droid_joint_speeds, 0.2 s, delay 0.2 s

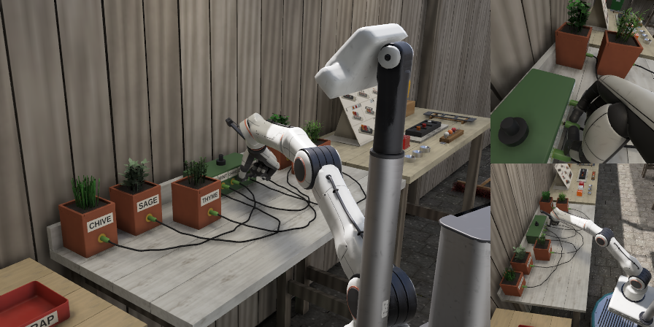R joints 12 51 46 -38 59 66, 915 -211 887, 40 22 -89, 28 -95 -11, 0, tips 20 53 154, 26 79 158, 9 63 89, -14 61 80, -32 60 72. Torso joints 350. Base. Camera -609 769 1573, 80 -51 -33, -54 -84 0

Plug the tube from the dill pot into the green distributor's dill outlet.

[0.01, -0.02, 0.02, 0.01, 0.00, -0.01, 1.00, 0.000, 0.000, 0.000, 0.000, 0.000, 0.000, 0.000, 0.000, 0.000, 0.000, 0.000, 0.000, 0.000, 0.000, 0.000, 0.000, 0.000, 0.000, 0.00]
